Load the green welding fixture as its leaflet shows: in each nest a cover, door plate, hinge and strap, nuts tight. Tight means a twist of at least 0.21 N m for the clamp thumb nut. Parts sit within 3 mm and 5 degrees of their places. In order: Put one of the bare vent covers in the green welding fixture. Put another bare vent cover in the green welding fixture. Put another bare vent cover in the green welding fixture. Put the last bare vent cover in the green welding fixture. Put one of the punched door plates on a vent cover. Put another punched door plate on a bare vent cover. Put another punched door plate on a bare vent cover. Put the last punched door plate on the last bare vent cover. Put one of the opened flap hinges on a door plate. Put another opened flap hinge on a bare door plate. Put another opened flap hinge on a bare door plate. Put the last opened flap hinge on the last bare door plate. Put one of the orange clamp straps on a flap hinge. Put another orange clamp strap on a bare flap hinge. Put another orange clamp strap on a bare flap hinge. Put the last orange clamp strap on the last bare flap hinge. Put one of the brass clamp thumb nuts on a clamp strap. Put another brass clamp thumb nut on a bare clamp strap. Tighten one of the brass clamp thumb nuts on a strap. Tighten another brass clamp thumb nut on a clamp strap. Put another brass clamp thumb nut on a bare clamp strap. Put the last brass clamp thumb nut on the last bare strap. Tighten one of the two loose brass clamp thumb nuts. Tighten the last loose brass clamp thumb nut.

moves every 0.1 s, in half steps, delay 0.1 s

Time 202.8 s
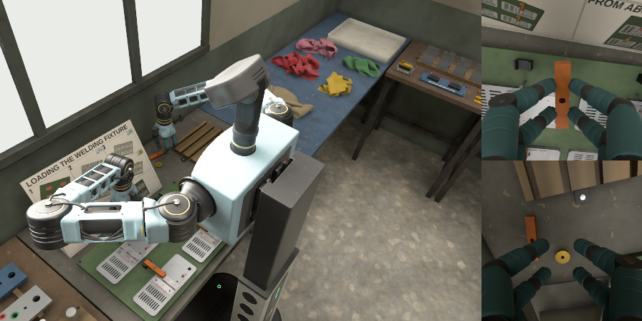C544 R448767532500600500569500428025t519479631i519521631m481521631r481479631e521692543 L428763444500600500547500588011t519514630i519487631m481487631r481514631e412683373

R449500540
R440500545
R453500537
R472498522
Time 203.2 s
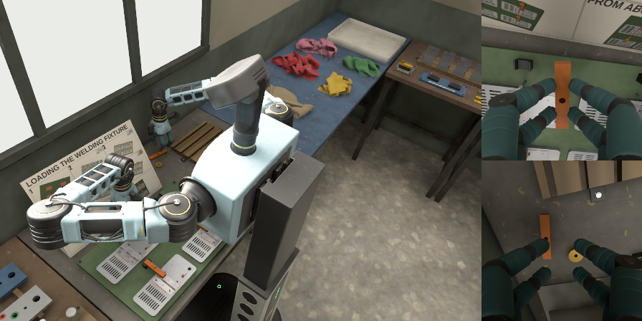C544 R442768537501600499569499428025t519479631i519521631m481521631r481479631e516693540 L428762444500600500547500588011t519514630i519487631m481487631r481514631e412683373

hold
hold
hold
hold
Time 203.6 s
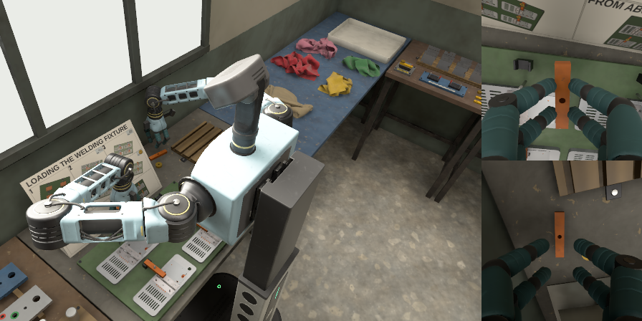C544 R438768540500600500569499428025t519479631i519521631m481521631r481479631e513693538 L428762444500600500547500588011t519514630i519487631m481487631r481514631e412683373

R500528502502502500500
R499558504
R499586504502502502500
R502594502
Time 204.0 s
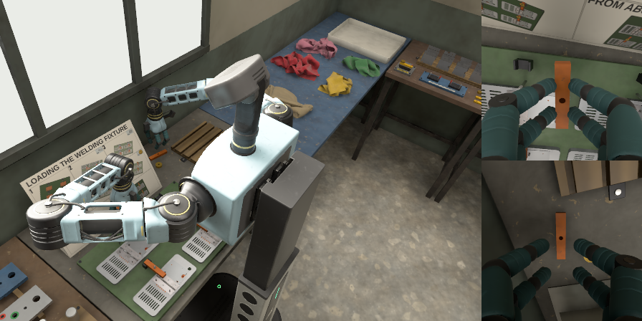C544 R438771540500600500569500427025t519479631i519521631m481521631r481479631e512695537 L428763444500600500547500588011t519514630i519487631m481487631r481514631e412683373

R502584502
R504566501
R502540498
R504520499
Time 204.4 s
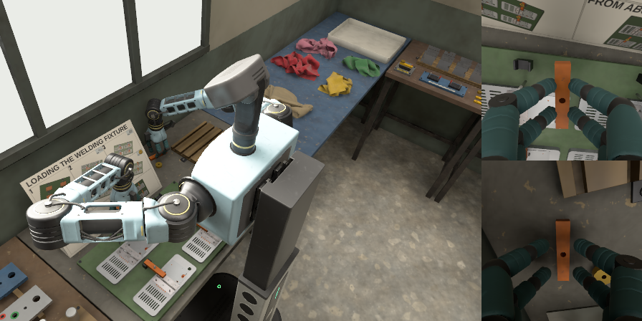C544 R438784541500600500568500427025t519479631i519521631m481521631r481479631e509701534 L428763444500600500547500588011t519514630i519487631m481487631r481514631e412683373

hold
hold
R502500498
hold
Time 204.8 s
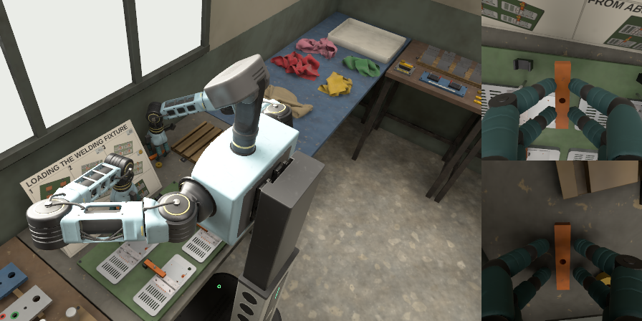C544 R438787541499600501568501427025t519479631i519521631m481521631r481479631e509702533 L428763444500600500547500588011t519514630i519487631m481487631r481514631e412683373

Rt500504500i500496500m500495500r500505500
hold
Rt500504500m500495500r500505500
Rt500504500i500496500m500495500r500505500
Rt500504500i500496500m500495500r500505500
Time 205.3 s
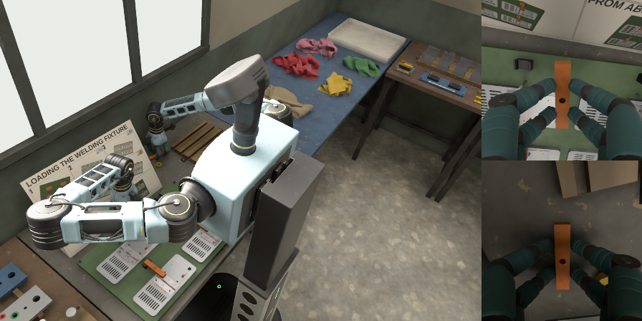C544 R438787540499600500568501427017t519484631i519517631m481517631r481484631e509702533 L428763444500600500547500588011t519514630i519487631m481487631r481514631e412683373

Rt500504500i500496500m500495500r500505500
Rt500499500i500499500m500498499r500502499
Rt500503499i500494498m500492497r500508497
Rt500507497i500487495m500486494r500513494
Rt500510496i500484494m500483493r500517493
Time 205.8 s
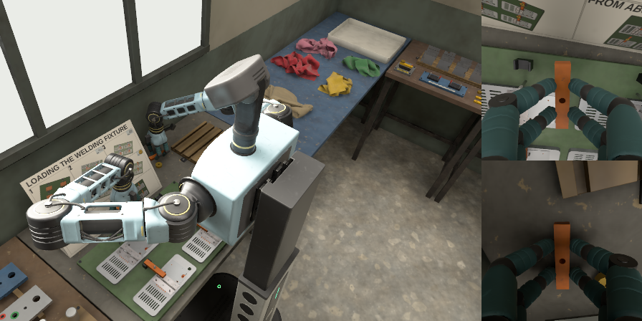C544 R438787540499600500568501427014t519485631i519515631m481515631r481486631e509702533 L428763444500600500547500588011t519514630i519487631m481487631r481514631e412683373

Ri500485494r500516493
Ri500486494
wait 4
R504498501
hold
hold
hold
R502472500 L500498488500502500500
R507446493500496500500 L496500475
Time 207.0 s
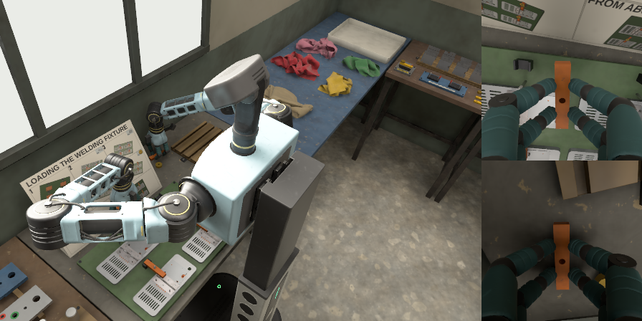C544 R438787541499600500568501427011t519487630i519514631m481514631r481487631e509702534 L428763444500600500547500588011t519514630i519487631m481487631r481514631e412683373

R527428462500478500500 L493502458500506500500
R554424422500452500500 L489506443500510500500
R574432389500426498500 L486510429500514502500
R585438366500404498500 L483516420500516502500
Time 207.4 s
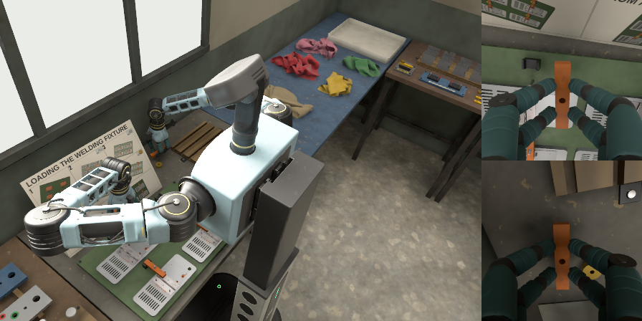C544 R440778537499600501574501433011t519487630i519514631m481514631r481487631e514698538 L427763439500600500549500587011t519514630i519487631m481487631r481514631e413683368

R585446356498388498500 L486528429498514502500
R580450351498378498500e518472513 L489538443498512500500
R572454348498372498500e497472504 L494542464
R563456344498370498500 L497540481
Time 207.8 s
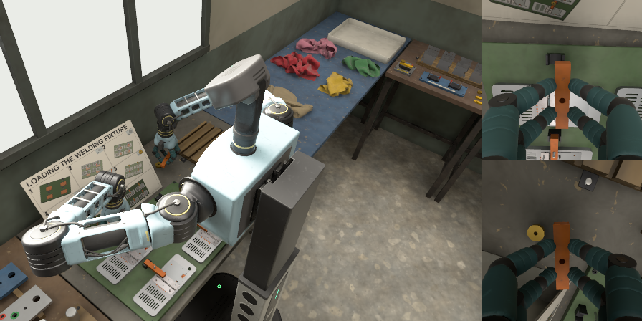C544 R453769513498600501599502488011t519487630i519514631m481514631r481487631e521692543 L424768427500600500556500583011t519514630i519487631m481487631r481514631e417685356

R552460338498370498500 L499528492
R536468336499376496500
R509490341498386498500
R484518355498402498500 L502500498
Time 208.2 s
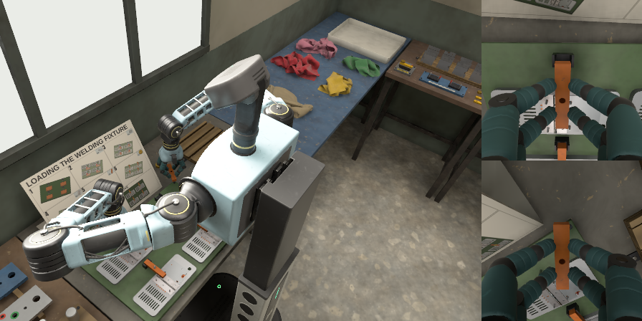C544 R459763492499600500589501546011t519487630i519514631m481514631r481487631e516690541 L424772426500600499557501582011t519514630i519487631m481487631r481514631e417686356

R477548397498428500500
R482562438498454500500
R492552472
R500532490
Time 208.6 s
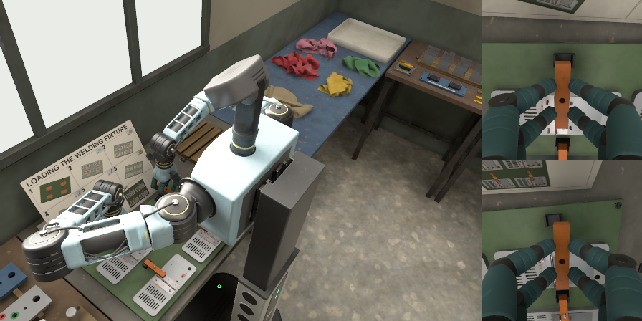C544 R456768474500600500561500579011t519487630i519514631m481514631r481487631e503693531 L423772425500600499557501582011t519514630i519487631m481487631r481514631e417686356

hold
hold
hold
hold
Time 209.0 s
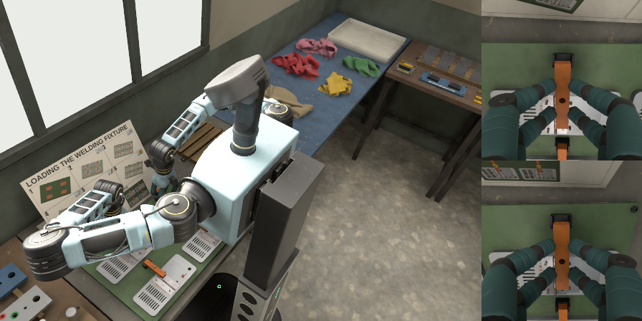C544 R456772473500600500558500582011t519487630i519514631m481514631r481487631e502695530 L424772426500600499557501582011t519514630i519487631m481487631r481514631e417686356

hold
hold
L504498503
L506498503
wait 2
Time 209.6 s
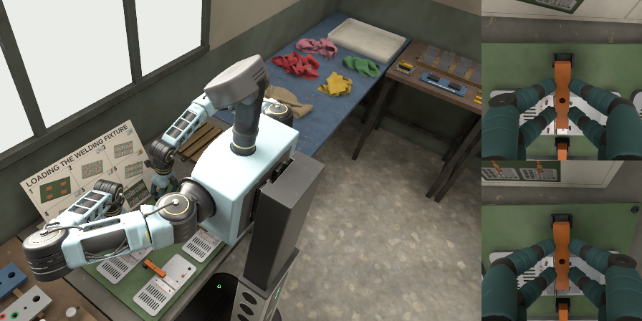C544 R456772473500600499558500582011t519487630i519514631m481514631r481487631e502695530 L424772426500600499557501582011t519514630i519487631m481487631r481514631e417686357

hold
R502506500 L504504501
R502514500 L502512500
R502522498 L502520500
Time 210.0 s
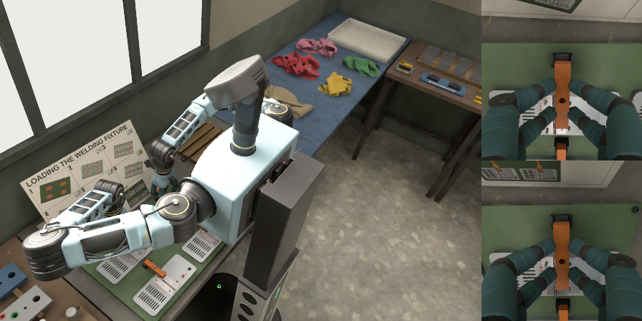C544 R456773473500600499558500582011t519487630i519514631m481514631r481487631e502695530 L424773426500600499557501582011t519514630i519487631m481487631r481514631e416686357

R504526501 L502526500
R504530501502500500500 L502528500
R504528501 L502528500
R504520501 L504520501
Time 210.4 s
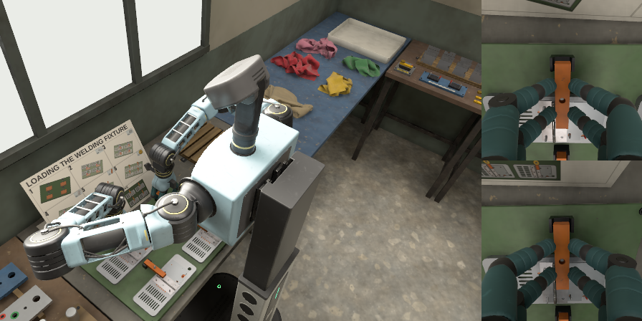C544 R456777473500600500558500582011t519487630i519514631m481514631r481487631e502697529 L424777426500600499557501582011t519514630i519487631m481487631r481514631e416688358

hold
hold
hold
R502500498
L502498500
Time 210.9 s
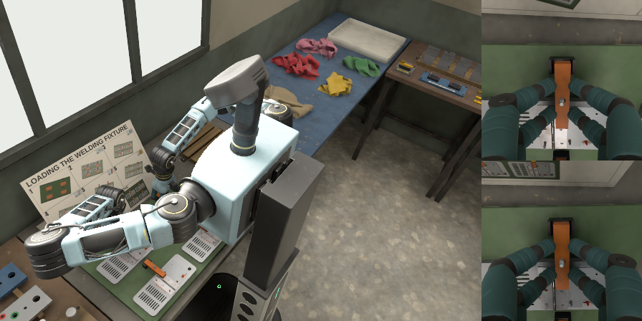C544 R456779473500600500558500582011t519487630i519514631m481514631r481487631e501699529 L424779426500600499557501582011t519514630i519487631m481487631r481514631e416689359

hold
Rt500506498i500489495m500488496r500512495 Lt500494498i500512495m500511496r500488495
Rt500502500i500496499m500496499r500504499 Lt500498499i500504498m500504498r500496498
Rt500499500i500501500m500501500r500499500 Lt500501500i500499500m500499500r500501500
Rt500497500i500503500m500503500r500497500 Lt500503500i500497500m500497500r500503500
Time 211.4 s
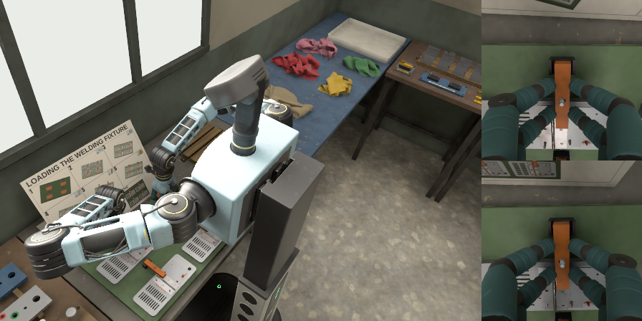C544 R456779472500600500558500582012t519486631i519514631m481515631r481487631e501699528 L424779426500600499557501582012t519515631i519486631m481486631r481515631e416689359

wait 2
Rr500498500 Li500498500m500498500
Ri500501500r500498500 L502500500
Rt500499500
Li500499500m500499500
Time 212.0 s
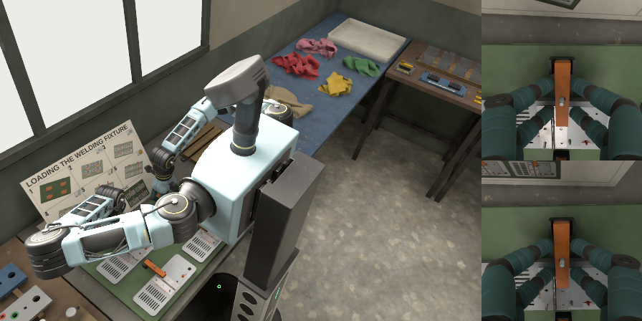C544 R456779472500600500558500582018t519483631i519517631m481518631r481483631e501699528 L424779426500600499557501582018t519518631i519483631m481483631r481517631e416689359

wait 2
R504482501 L504472501t500503500i500498500m500498500r500503500e500486498
R504462503 L505444505500498500500e501476494
R509436508 L515418529500496500500i500498500m500498500r500502500e494470511
R518420515 L528408560500490500500e483466542
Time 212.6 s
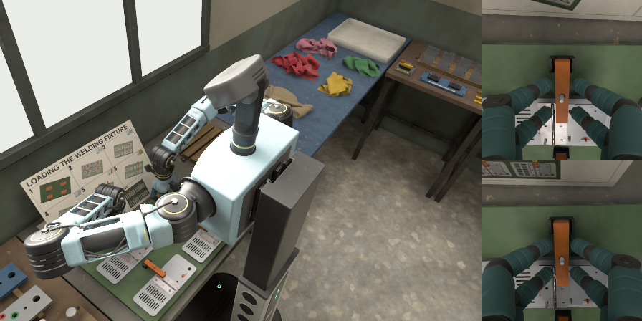C544 R456776472500600500558500582019t519482631i519518631m481518631r481482631e502697530 L424775426500600500557500582023t519520631i519481631m481481631r481520631e416686358

R540424537 L544426599500486500500
R563438559 L557450629500480500500
R582458577e590462568 L568478647500476500500
R593472585 L573496656500474500500
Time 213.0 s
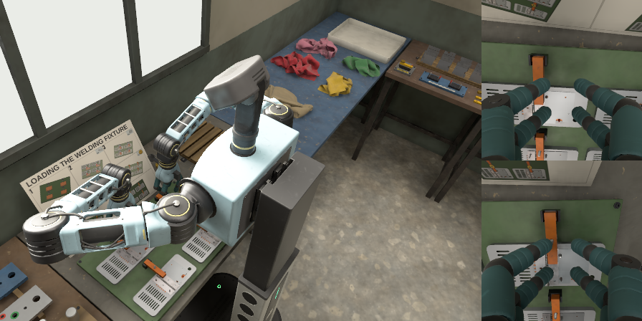C544 R460766476499600500558500582019t519482631i519518631m481518631r481482631e507692535 L429764438499600500552501586024t519520631i519480631m481480631r481520631e413683368

R597482587 L577508659502474500500
R598490583 L575516657502476498500
R587496575 L569520643504480499500
R575498563 L560520624504484499500
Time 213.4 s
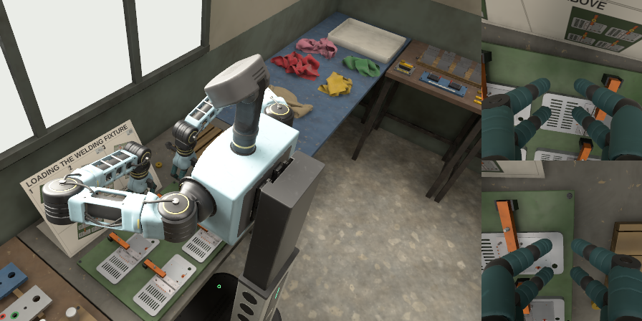C544 R476763491499600500558501582019t519482631i519518631m481518631r481482631e529687546 L441765464500600499538501592024t519520631i519480631m481480631r481520631e414688401

R550500541 L542514586504490501500
R529500521
hold
hold
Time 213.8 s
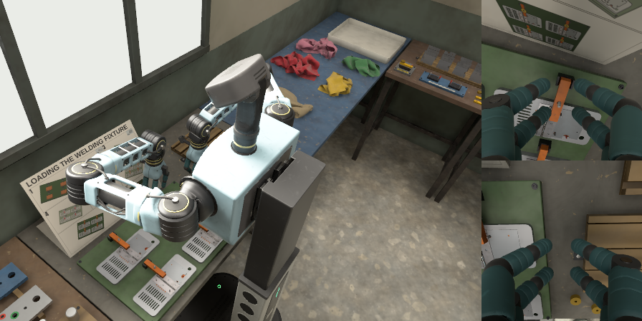C544 R484763497499600500558501582019t519482631i519518631m481518631r481482631e537687548 L448767478500600499533501594024t519520631i519480631m481480631r481520631e418690411

hold
hold
hold
hold
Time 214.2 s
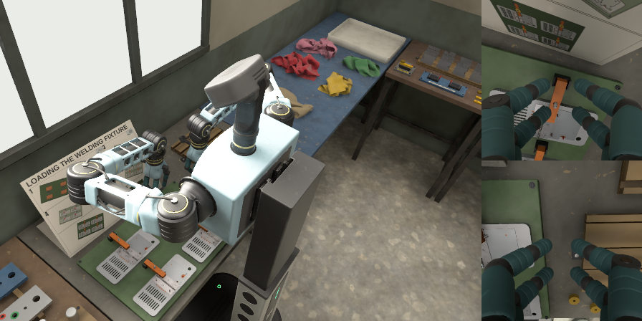C544 R484763498500600500558500582019t519482631i519518631m481518631r481482631e538687548 L448767478500600500533500594024t519520631i519480631m481480631r481520631e418690411

L499500496
hold
hold
L499500496
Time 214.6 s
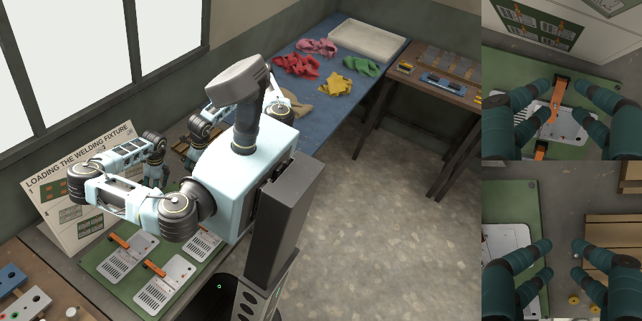C544 R484763498500600500558500582019t519482631i519518631m481518631r481482631e538687548 L448767478500600500533500594024t519520631i519480631m481480631r481520631e418690411

hold
hold
hold
B501496500
B503486500
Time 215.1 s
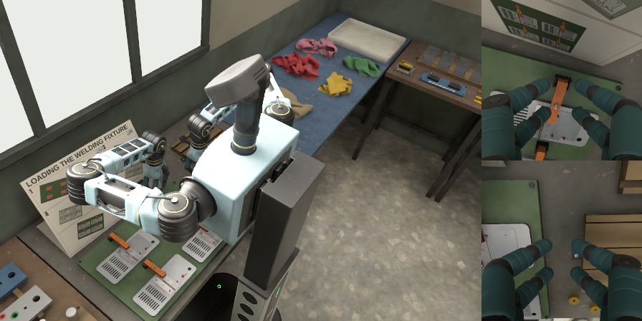C544 R484763498500600500558500582019t519482631i519518631m481518631r481482631e538687548 L447768478500600500533500594024t519520631i519480631m481480631r481520631e418691411

B505472500
B508459499
B510450499
B511447499
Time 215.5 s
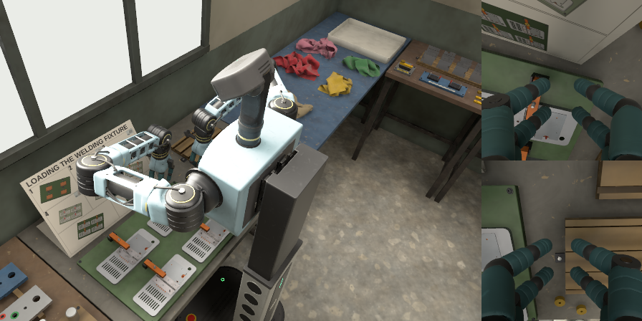C544 R489762509500600501558499582019t519482631i519518631m481518631r481482631e542687557 L452768489500600501533499594024t519520631i519480631m481480631r481520631e422691420

B510450500
R499498494500500500500 B508457500
B506469500
B503484499
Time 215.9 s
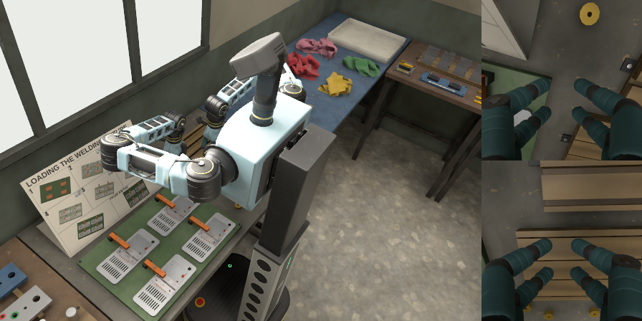C544 R498763529500600500558500582019t519482631i519518631m481518631r481482631e550687576 L461768509500600500533500594024t519520631i519480631m481480631r481520631e430690439

hold
hold
hold
hold
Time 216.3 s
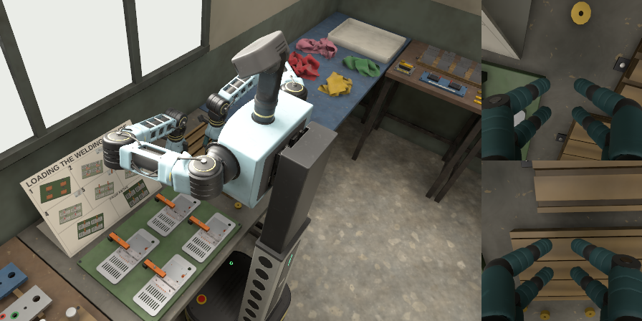C544 R498762530500600500558500581019t519482631i519518631m481518631r481482631e552687580 L461768510500600500533500594024t519520631i519480631m481480631r481520631e432690443

hold
hold
hold
hold
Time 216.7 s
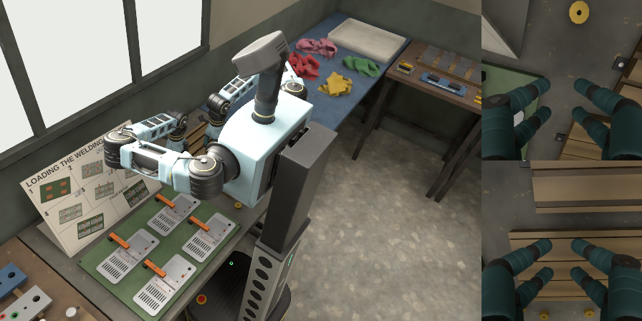C544 R499763531500600500558500581019t519482631i519518631m481518631r481482631e552687580 L462768511500600500533500594024t519520631i519480631m481480631r481520631e432691444

hold
hold
hold
L491498517
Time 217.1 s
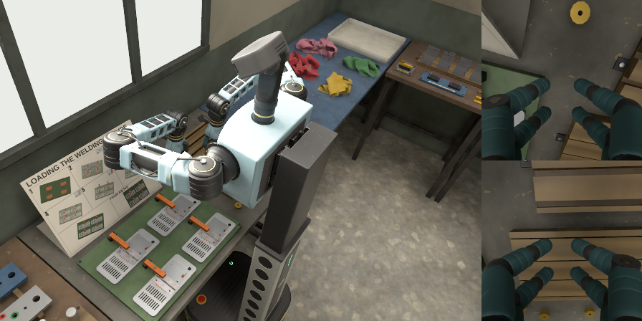C544 R498763531500600500558500581019t519482631i519518631m481518631r481482631e552687580 L462768511500600500533500594024t519520631i519480631m481480631r481520631e432691443

L480498537
L460500566
L442500590
L423500595500498500500
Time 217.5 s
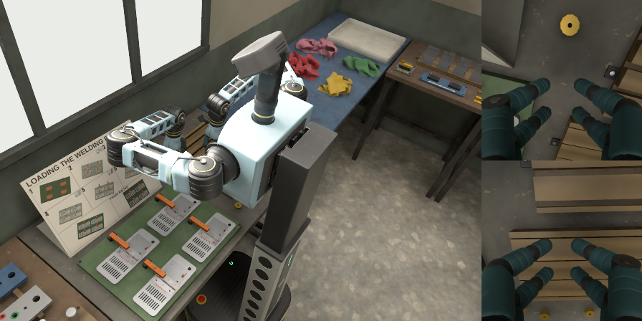C544 R498763530500600500558500581019t519482631i519518631m481518631r481482631e552687580 L458768517500600500533500594024t519520631i519480631m481480631r481520631e434691446

L411498582
L415498534
L429498486
L451498467
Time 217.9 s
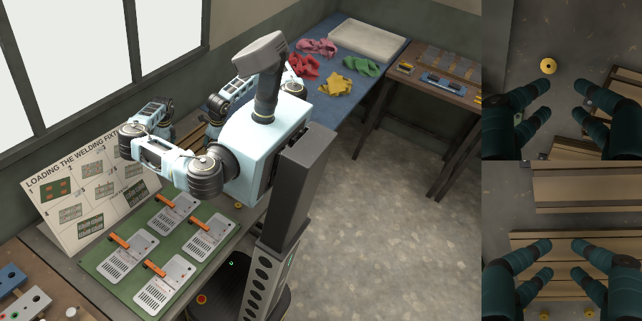C544 R498763531500600500558500581019t519482631i519518631m481518631r481482631e552687580 L446768528501600499533501595024t519520631i519480631m481480631r481520631e439693455

L472498471
hold
hold
hold
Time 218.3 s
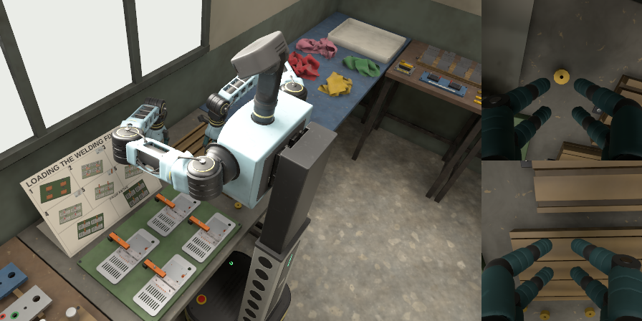C544 R498763530500600500558500581019t519482631i519518631m481518631r481482631e552687580 L441768525500600500533500595024t519520631i519480631m481480631r481520631e436692451

hold
L501528496
L501558496
L503584496502500500500
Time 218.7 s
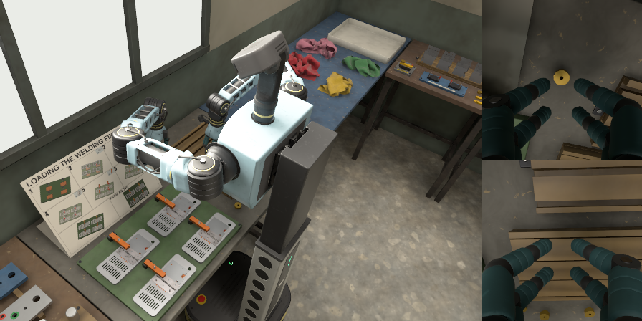C544 R498763531500600500558500581019t519482631i519518631m481518631r481482631e552687580 L441769525500600500533500595024t519520631i519480631m481480631r481520631e437693451

L503592496
L503580496
L501564496
L501540496
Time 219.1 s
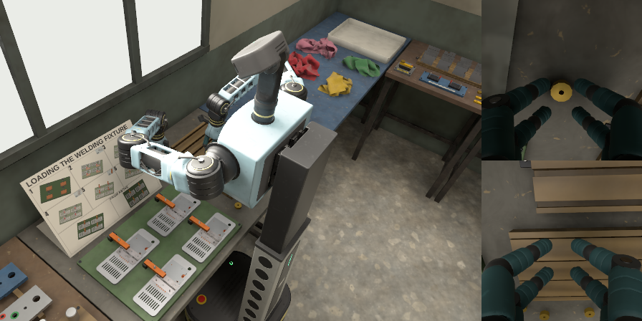C544 R498763531500600500558500581019t519482631i519518631m481518631r481482631e552687580 L441783525500600500533500595024t519520631i519480631m481480631r481520631e439699453

hold
hold
hold
hold
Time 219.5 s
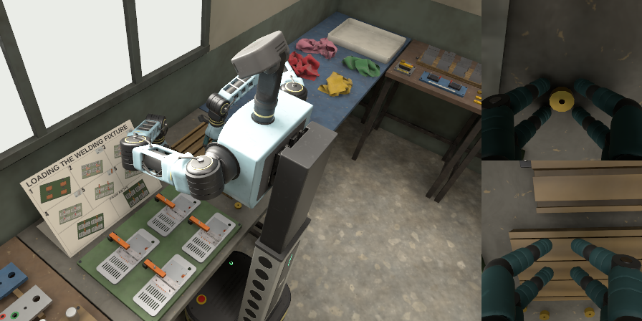C544 R498763531500600500558500581019t519482631i519518631m481518631r481482631e552687580 L441786524500600500533500595024t519520631i519480631m481480631r481520631e441702453

hold
Lt500496500i500505500m500505500r500495500
hold
Lt500496500i500505500m500505500r500495500
Lt500496500i500505500m500505500r500495500
Lt500496500i500505500m500505500r500495500
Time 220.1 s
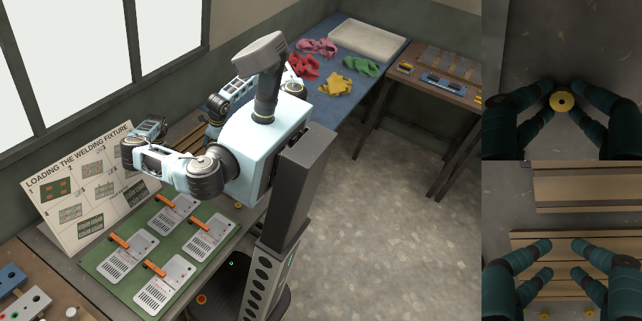C544 R498763531500600500558500581019t519482631i519518631m481518631r481482631e552687580 L441786524500600500533500595016t519517631i519484631m481484631r481516631e441702453

Lt500496500i500505500m500505500r500495500
Lt500496500i500505500m500505500r500495500
Lt500496500i500505500m500505500r500495500
Lt500496500i500505500m500505500r500495500
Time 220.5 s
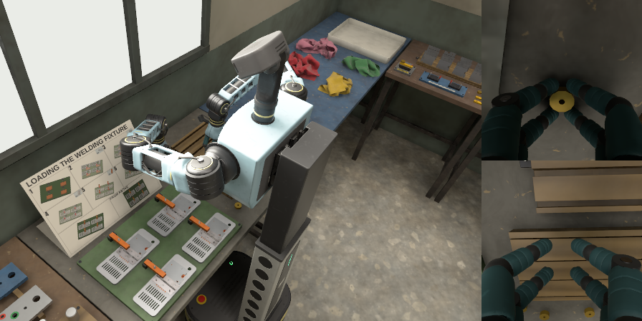C544 R498763531500600500558500581019t519482631i519518631m481518631r481482631e552687580 L441786524500600500533500595006t519512631i519490631m481490631r481510631e441702453

Lt500496501i500505500m500501500r500495500
L502500498t500499499i500504498m500504498r500496498
Lt500498498i500506497m500506497r500495497
Lt500496498i500508497m500509497r500493497
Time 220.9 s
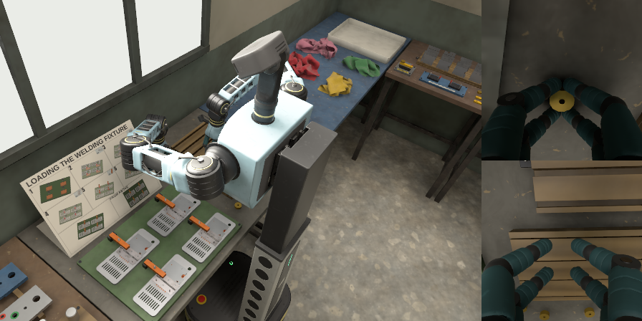C544 R498763531500600500558500581019t519482631i519518631m481518631r481482631e552687580 L441786525500600500533500595001t519509631i519492632m481492631r481508632e441702453

Li500507498m500508498
hold
hold
hold
R514504511500498500500t500498501i500502501m500502500r500498500 L500474498
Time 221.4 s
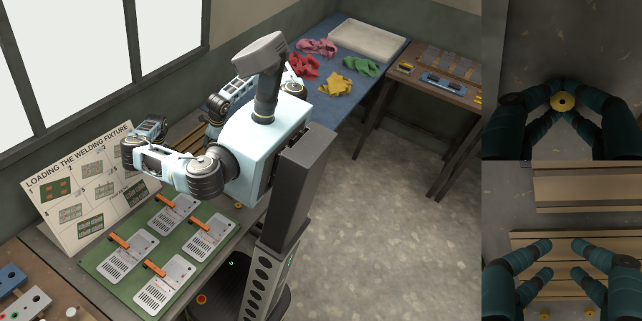C544 R498763530500600500558500581019t519482631i519518631m481518631r481482631e552687580 L441786525500600500533500595000t519509631i519494632m481494632r481507631e441702453

R530508527500494500500 L504448503
R552516551500490500500t500498500i500502500m500502500r500498500 L518416525
R568520568500484500500 L536398549
R573522573500484500500 L548398567
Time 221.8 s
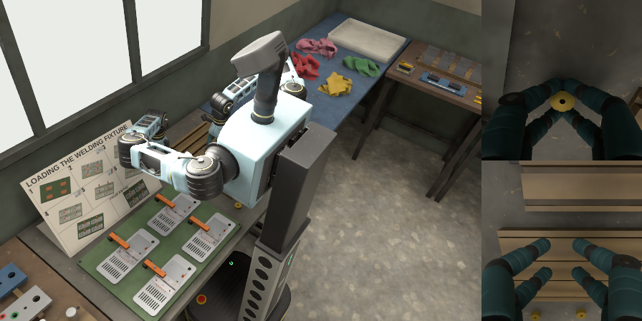C544 R503764535500600500555500583023t519480631i519519631m481519631r481480631e558687581 L442779526500600501533499595000t519509631i519494632m481494632r481508632e439699453

R570522569500486500500 L551410569498500500500
R549514547502490500500 L538440551
R528508525
hold
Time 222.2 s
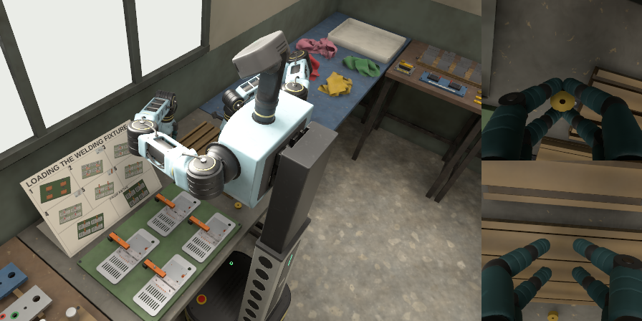C544 R513767545499600499549501587024t519480631i519520631m481520631r481480631e575687579 L449766536500600500533500595000t519509631i519494632m481494632r481508632e444694461

hold
hold
hold
hold
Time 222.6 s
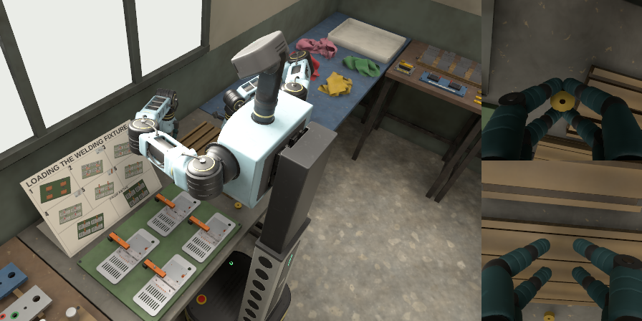C544 R513768546500600500549500587024t519480631i519520631m481520631r481480631e577687579 L450765537500600500533500595000t519509631i519494632m481494632r481508632e445693462

hold
R499498496 L501498496
hold
hold
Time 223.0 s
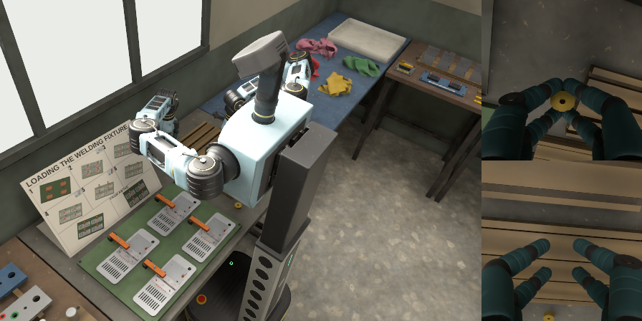C544 R513768546500600500549500587024t519480631i519520631m481520631r481480631e577687579 L450765537500600500533500595000t519509631i519494632m481494632r481508632e445693462

hold
hold
B497502500
B490506500
B479512500
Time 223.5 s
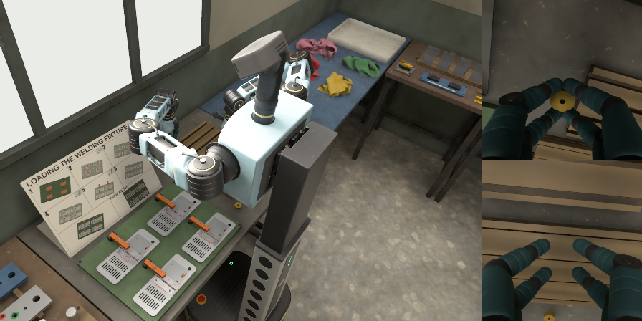C544 R513768546500600500549500587024t519480631i519520631m481520631r481480631e577687578 L450765537500600500533500595000t519509631i519494632m481494632r481508632e445693462

B468519500
B459526499
B452530499
B446533499
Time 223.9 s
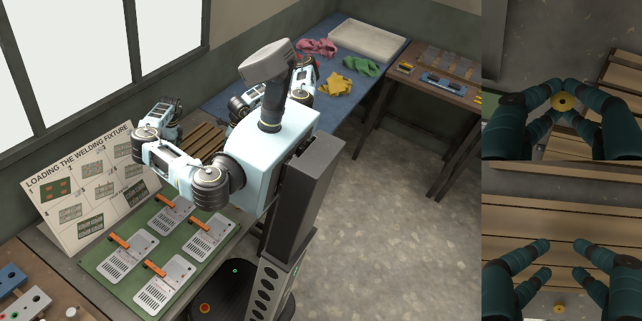C544 R521767530500600500549500587024t519480631i519520631m481520631r481480631e586687560 L457765521500600500533500594000t519509631i519494632m481494632r481508632e453693443

B443534500
B444535500
B446533499
B450531499
